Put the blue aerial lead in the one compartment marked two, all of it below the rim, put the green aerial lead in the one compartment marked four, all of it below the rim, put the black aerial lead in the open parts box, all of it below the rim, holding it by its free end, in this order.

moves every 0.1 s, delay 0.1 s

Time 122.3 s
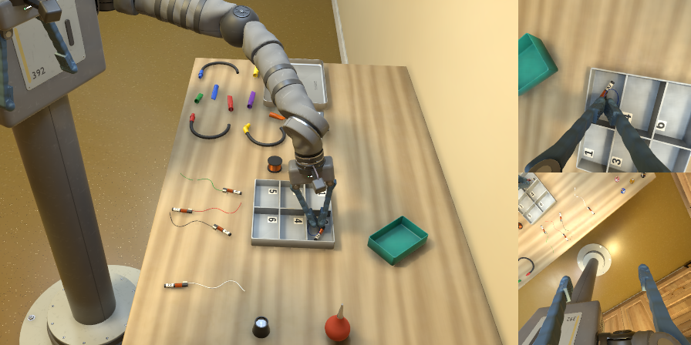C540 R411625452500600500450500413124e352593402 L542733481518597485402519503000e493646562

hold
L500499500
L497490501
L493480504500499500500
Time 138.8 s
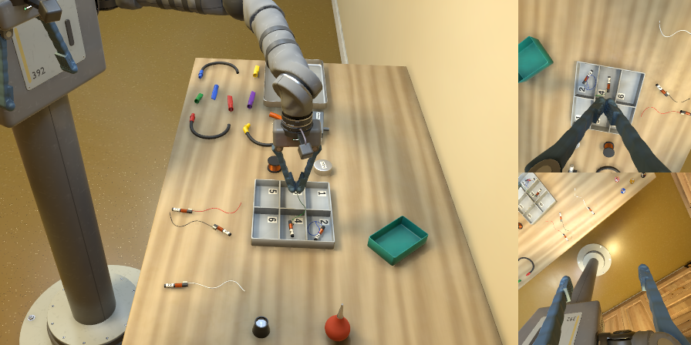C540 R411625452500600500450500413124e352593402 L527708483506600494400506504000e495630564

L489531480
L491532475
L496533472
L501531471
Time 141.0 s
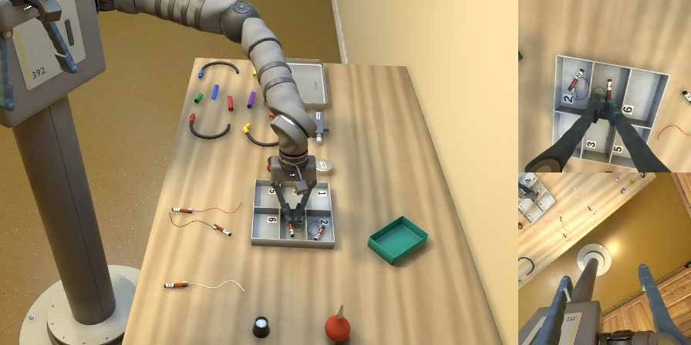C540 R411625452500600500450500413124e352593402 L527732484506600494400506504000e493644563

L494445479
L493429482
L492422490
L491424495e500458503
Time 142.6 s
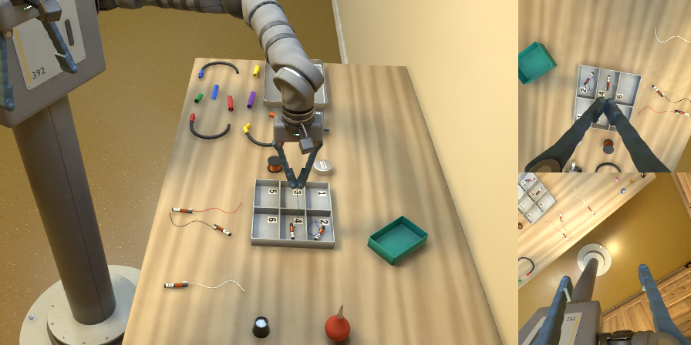C540 R411625452500600500450500413124e352593402 L527702480506600494400506504000e494628562

hold
hold
hold
hold
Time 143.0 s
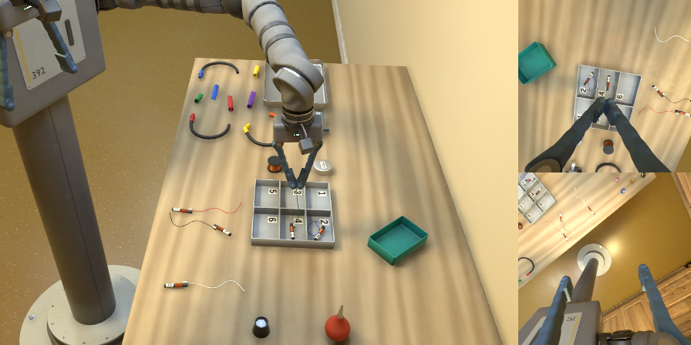C540 R411625452500600500450500413124e352593402 L527702480506600494400506504000e494628562

L490506496
L481511492
L474518491
L475521492
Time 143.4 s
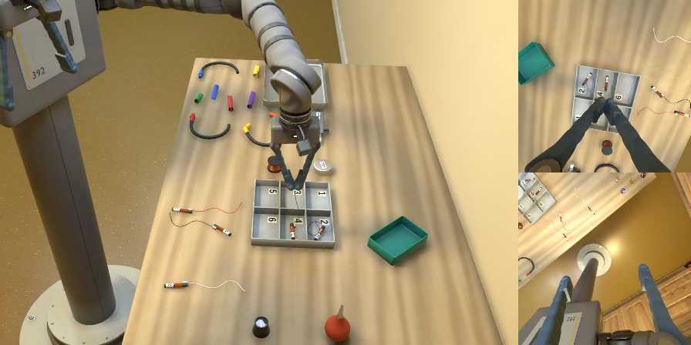C540 R411625452500600500450500413124e352593402 L525703480506600494400506504000e494628562

L481525491
L487527489
L494530487
L501532485
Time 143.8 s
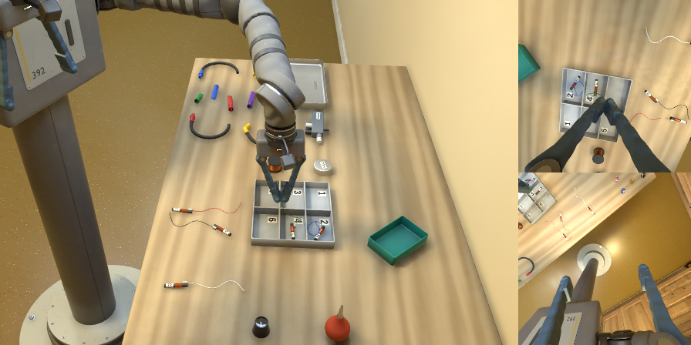C540 R411625452500600500450500413124e352593402 L518711477506600494400506504000e493632560

L507533485
L512533486
L515531487
L516528490
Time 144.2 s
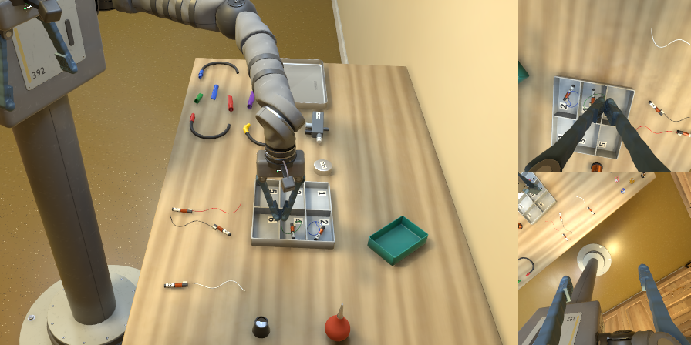C540 R411625452500600500450500413124e352593402 L519721472505600495400506504000e491639554

L516524498
L515519508
L512514520
L508509528
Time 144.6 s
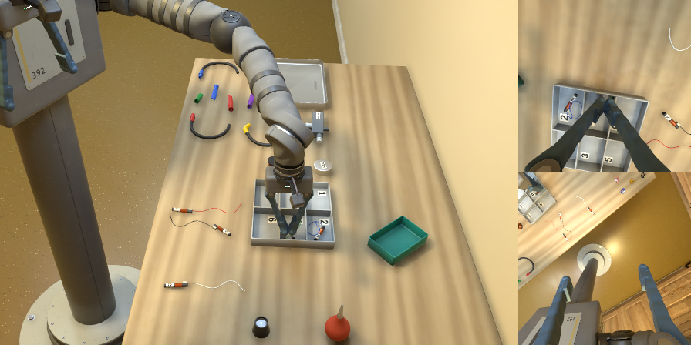C540 R411625452500600500450500413124e352593402 L524729471505600495400506504000e488644549

L504507532
L501506531
L500504523
hold
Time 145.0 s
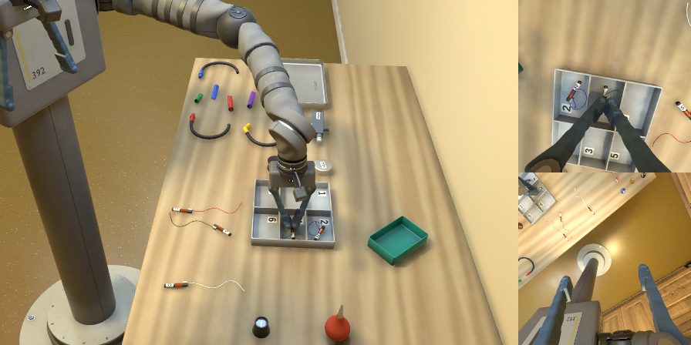C540 R411625452500600500450500413124e352593402 L526732480506600494400506504000e492645558

hold
hold
hold
hold
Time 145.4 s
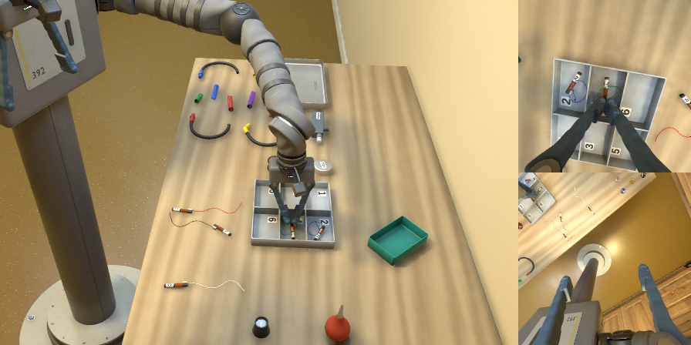C540 R411625452500600500450500413124e352593402 L526732483506600494400506504000e493645562

L500500500500500500513
hold
hold
hold
L500499500
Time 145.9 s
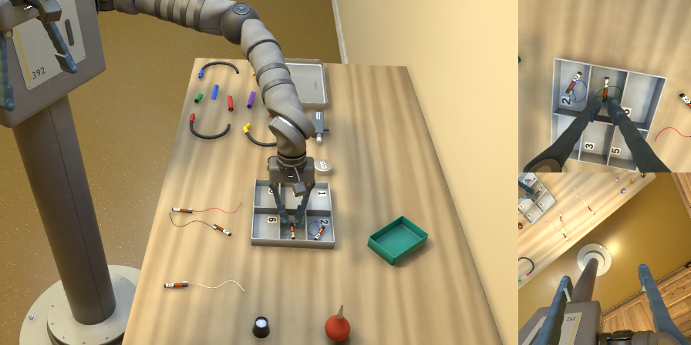C540 R411625452500600500450500413124e352593402 L526732483506600494400506504013e493645562

L498491500
L494482500
L484472501501501500500
L473466502501502501500
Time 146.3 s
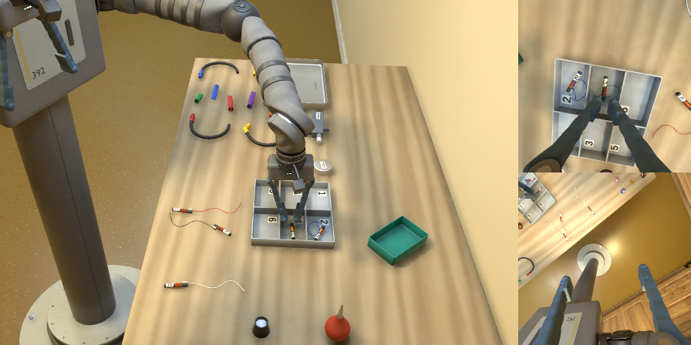C540 R411625452500600500450500413124e352593402 L525729483506600494400506504013e494643562

L456467504
L443471505501503502500
L432478506502503502500
L427485507502503502500
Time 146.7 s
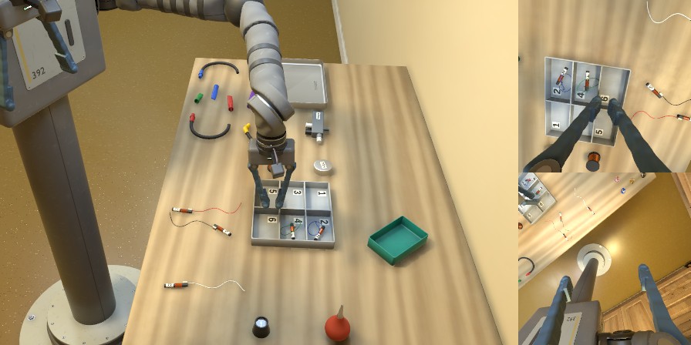C540 R411625452500600500450500413124e352593402 L512719484505600495400506506013e495636567

L424492507503503502500
L423497508502503503500e500501499
L423502507502503503500
L423505507502503503500
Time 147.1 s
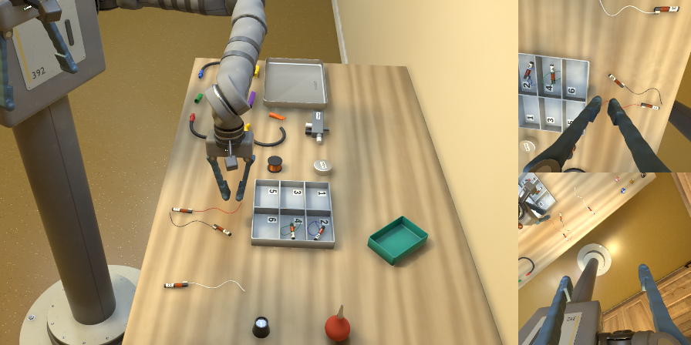C540 R411625452500600500450500413124e352593402 L488716486504600497401504510013e496633569

L424509507502503503500
L426513506502503502500
L435515506502503502500
L447517505
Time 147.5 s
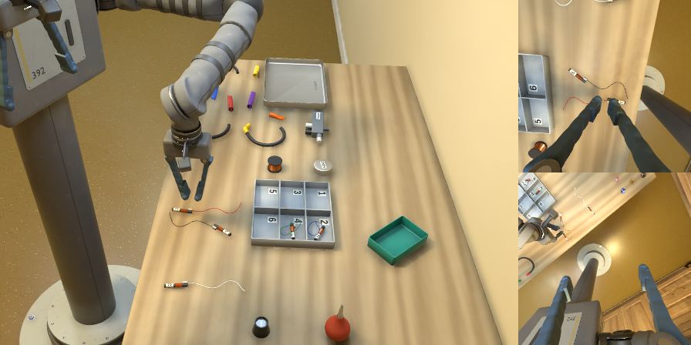C540 R411625452500600500450500413124e352593402 L464719488502600499401502513013e495636565

L462517504501501502500
L476516502
L487511501
hold
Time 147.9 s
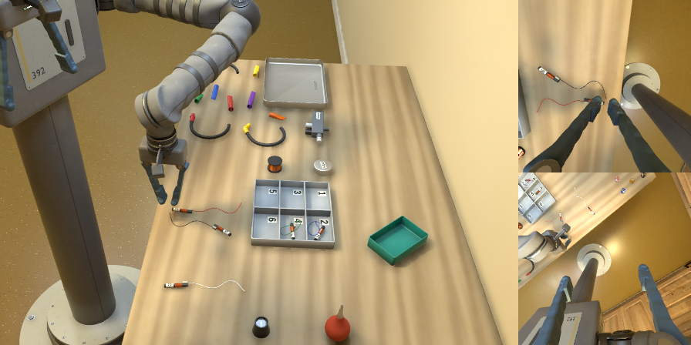C540 R411625452500600500450500413124e352593402 L452724489500600500401501514013e493640560

hold
L499500500500501500500
hold
hold
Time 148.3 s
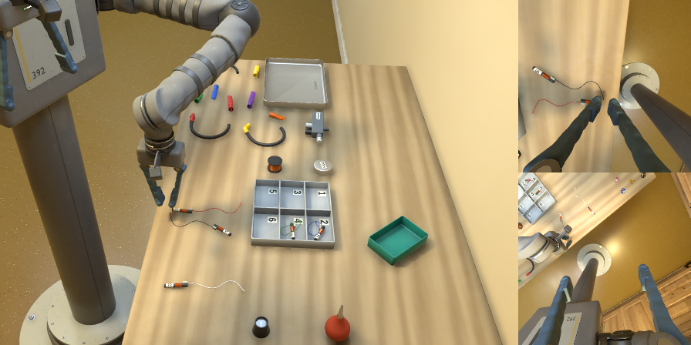C540 R411625452500600500450500413124e352593402 L451725489500600500401500515013e493641559

L501511499
L501521499
L501529499
L501529500
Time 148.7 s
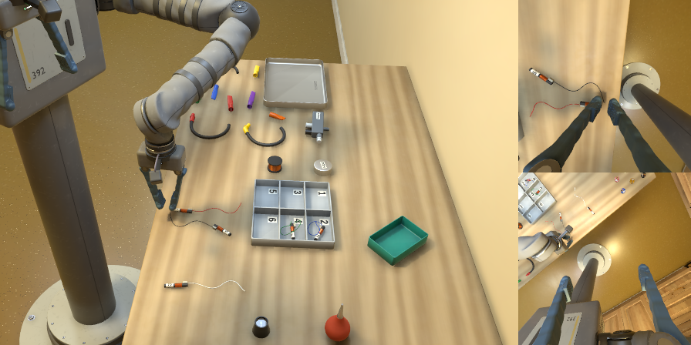C540 R411625452500600500450500413124e352593402 L452729489500600500401500515013e493642559

L501523500
L501516500
hold
L500504500
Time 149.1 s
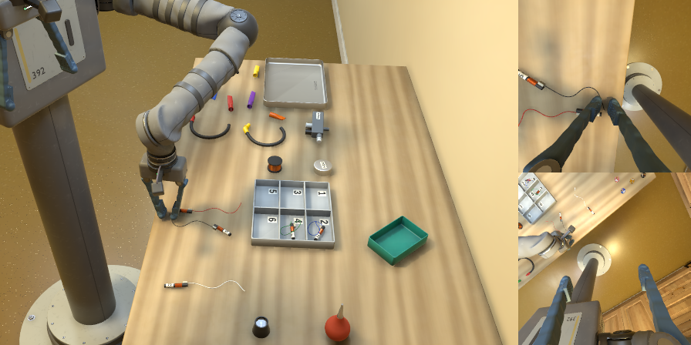C540 R411625452500600500450500413124e352593402 L452736489500600500401500515013e492647558

hold
hold
L500501500500500500487
hold
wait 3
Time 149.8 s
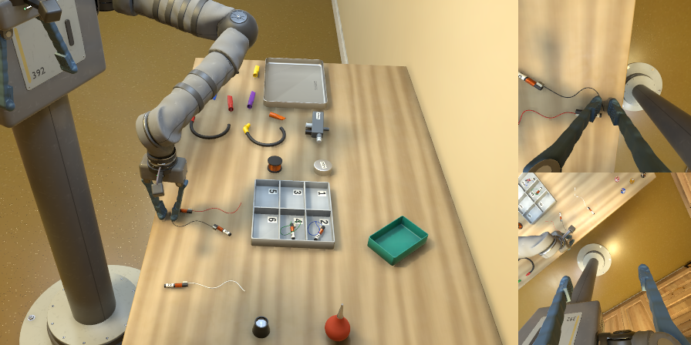C540 R411625452500600500450500413124e352593402 L452736489500600500401500515011e492648558

hold
L501496500
L502489499
L510476497
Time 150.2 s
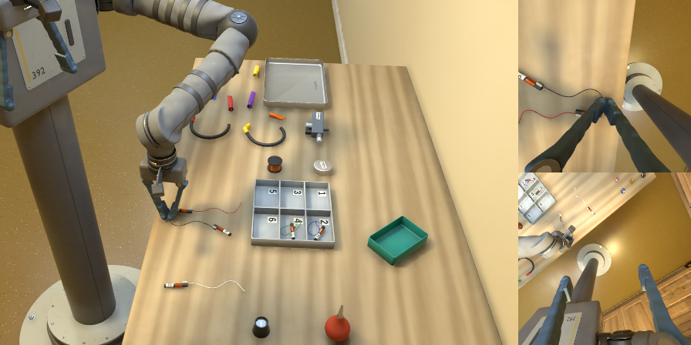C540 R411625452500600500450500413124e352593402 L452736489500600500401500515000e492648558

L520462493
L534449488
L545440483
L552436480
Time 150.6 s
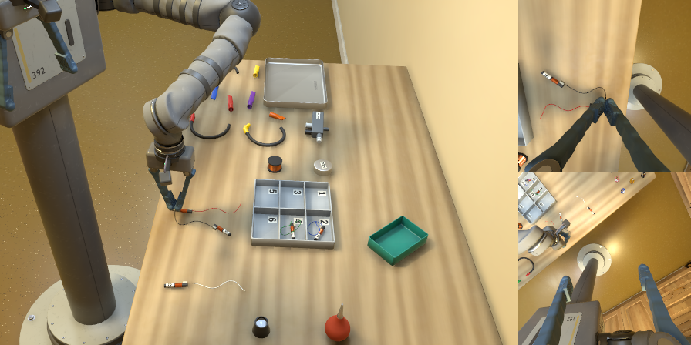C540 R411625452500600500450500413124e352593402 L459725487500600500401500515000e493641560

L555434479
L553437480
L547441481
L539450483
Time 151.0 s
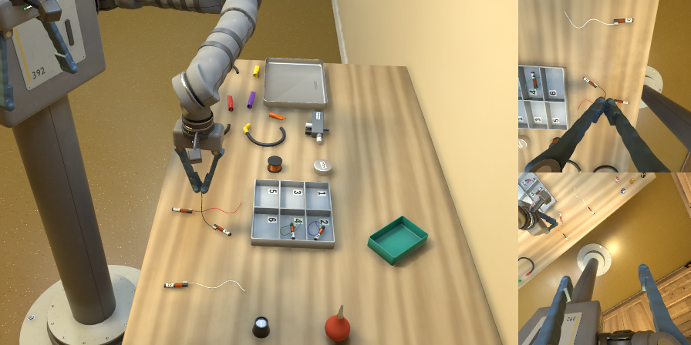C540 R411625452500600500450500413124e352593402 L475704480500600500401500515000e494627561

L532459484
L527469486
L524479487
L519486490
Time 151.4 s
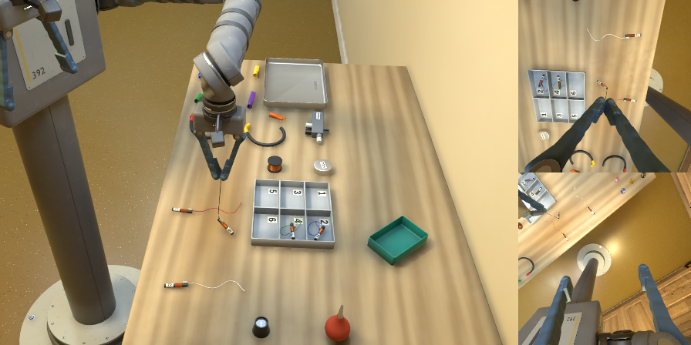C540 R411625452500600500450500413124e352593402 L486692475500600500401500515000e492619559

L514491493
L508493495
L504495497
L502496499
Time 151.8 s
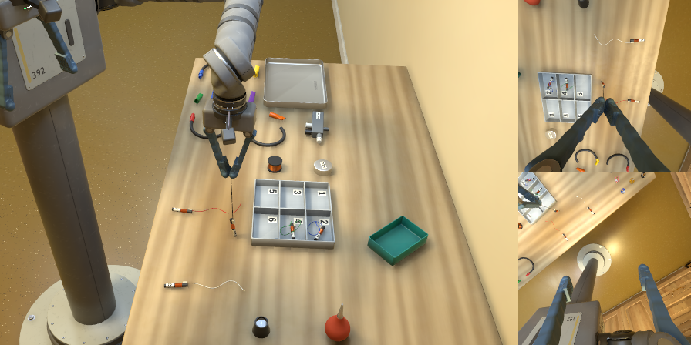C540 R411625452500600500450500413124e352593402 L490688473500600500401500515000e491617556

L501497500
L500493500
L500485500e499495501
L500477500
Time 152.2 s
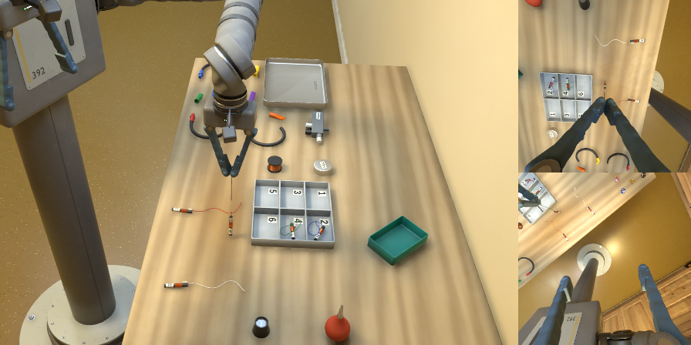C540 R411625452500600500450500413124e352593402 L490687473500600500401500515000e490616556

L500470500
L500473500
L499481500
hold
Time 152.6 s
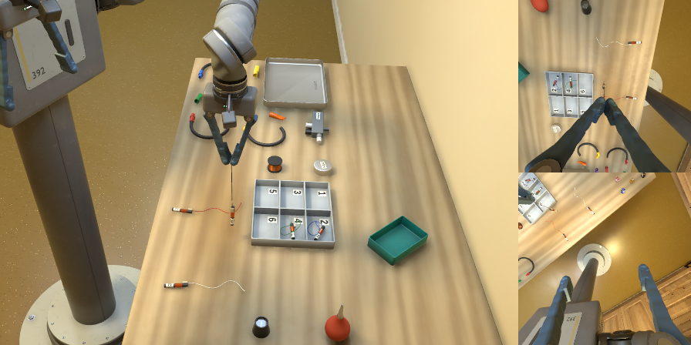C540 R410625452500600500450500413124e352593402 L490679473500600500401500515000e490612557

L500497500
hold
hold
hold
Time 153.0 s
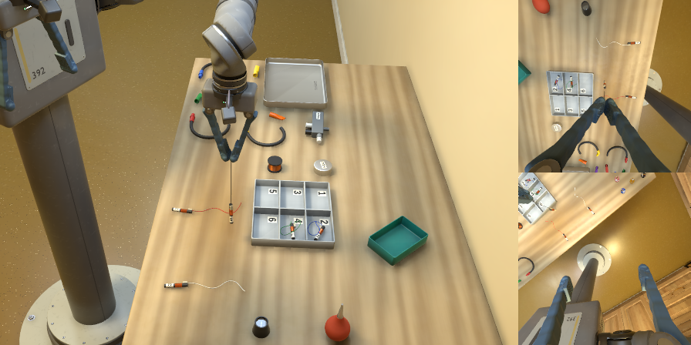C540 R411625452500600500450500413124e352593402 L490677473500600500401500515000e489611556

hold
hold
hold
hold
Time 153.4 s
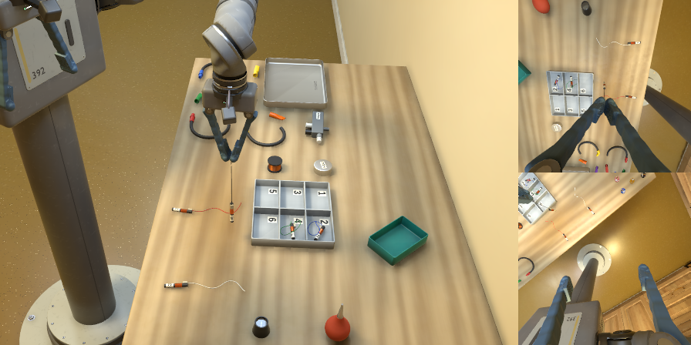C540 R411625452500600500450500413124e352593402 L490677473500600500401500515000e489611556

hold
hold
hold
hold
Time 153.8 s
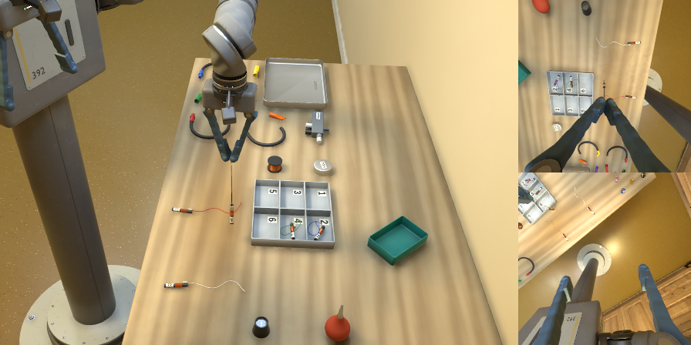C540 R411625452500600500450500413124e352593402 L490677473500600500401500515000e489611556

hold
hold
hold
hold
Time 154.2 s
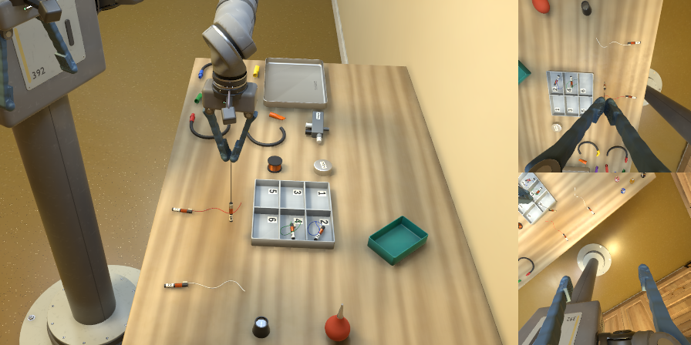C540 R411625452500600500450500413124e352593402 L490677473500600500401500515000e489611556

hold
hold
hold
hold
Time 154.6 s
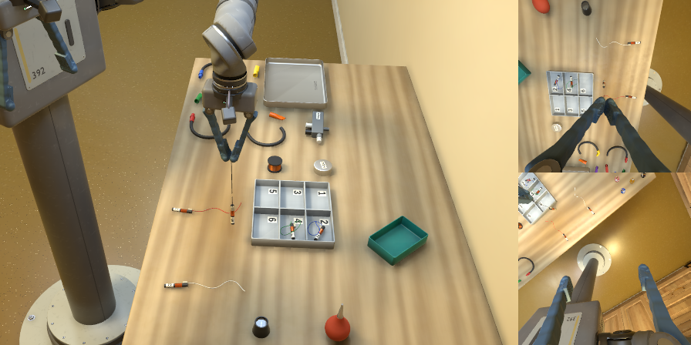C540 R411625452500600500450500413124e352593402 L490677473500600500401500515000e489611556

hold
hold
hold
hold
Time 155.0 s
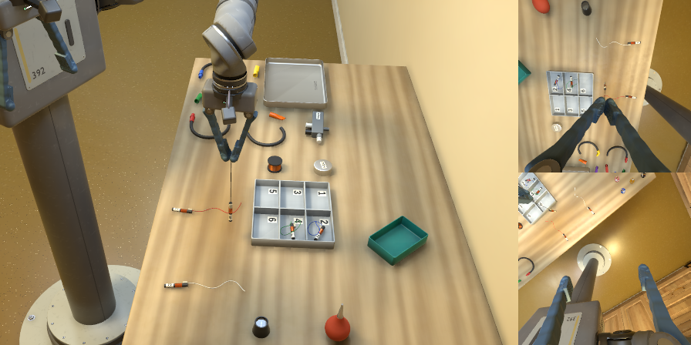C540 R411625452500600500450500413124e352593402 L490677473500600500401500515000e489611556

hold
hold
hold
hold
